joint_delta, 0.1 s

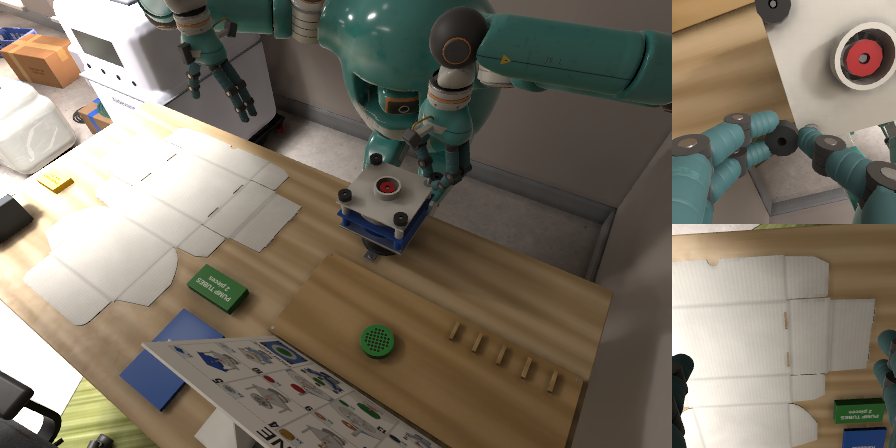R joints 116 77 -44 114 112 -115 -19, 438 -220 957, 0 0 -100, 0 100 0, 126, tips 0 -75 146, 12 74 147, -12 74 147. L joints 137 91 -75 130 118 -96 141, 384 225 919, 1 0 -100, -35 -94 -1, 14, tips 0 17 145, 12 -12 146, -12 -15 147. Torso joints 294. Base. Camera 882 392 1406, -51 -40 -77, -55 83 -7

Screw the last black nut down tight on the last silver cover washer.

R503500501499502498501500 L529483496534527513603486t500485494i500511496m500512495 T498
